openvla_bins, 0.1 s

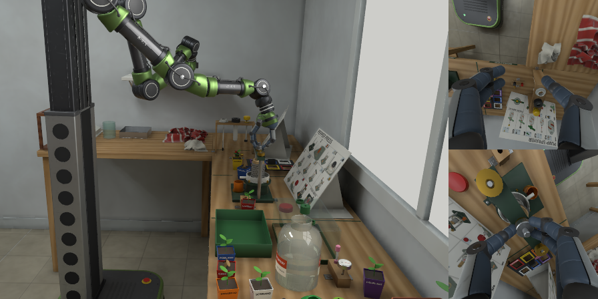R 151 -18 1669, -23 90 36, -87 -36 35, 19, tips 0 -18 144, 12 17 146, -12 19 146. L -183 -339 2148, -3 96 27, -4 -27 96, 60, tips 0 39 145, 12 -38 147, -12 -38 146. Base. Camera 1451, 3 -96 -27

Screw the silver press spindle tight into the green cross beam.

127 128 128 127 169 139 8 128 129 128 128 127 128 128 128 128 128 128 128 128 128 128 122 128 128 128 128 128 128 128 128 128 128 128 128
